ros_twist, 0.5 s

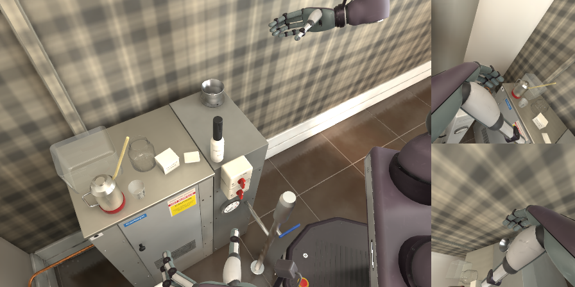R 518 -401 290, 71 65 -25, 59 -76 -28, 114, tips 15 -24 137, 21 109 141, 4 109 141, -13 110 136, -28 111 118. L 583 264 236, 50 -74 -46, -82 -57 4, 114, tips 15 24 137, 21 -109 141, 4 -109 141, -13 -110 136, -28 -111 118. Camera 519 435 800, 15 -58 -80, -97 -25 1

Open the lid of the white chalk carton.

right_twist: {linear: {x: 0.000, y: -0.001, z: 0.000}, angular: {x: 0.00, y: 0.00, z: 0.00}}
right_gripper: {position: 0.114}
right_thumb: {thumb_x: 0.000, thumb_y: 0.000, thumb_z: 0.000}
right_index: {index_x: 0.000, index_y: 0.000, index_z: 0.000}
right_middle: {middle_x: 0.000, middle_y: 0.000, middle_z: 0.000}
right_ring: {ring_x: 0.000, ring_y: 0.000, ring_z: 0.000}
right_little: {little_x: 0.000, little_y: 0.000, little_z: 0.000}
left_twist: {linear: {x: 0.000, y: -0.001, z: 0.000}, angular: {x: 0.00, y: 0.00, z: 0.00}}
left_gripper: {position: 0.091}
left_thumb: {thumb_x: 0.000, thumb_y: 0.000, thumb_z: 0.000}
left_index: {index_x: -0.009, index_y: 0.000, index_z: 0.000}
left_middle: {middle_x: 0.002, middle_y: 0.123, middle_z: -0.059}
left_ring: {ring_x: 0.003, ring_y: 0.123, ring_z: -0.045}
left_little: {little_x: -0.001, little_y: 0.096, little_z: 0.002}
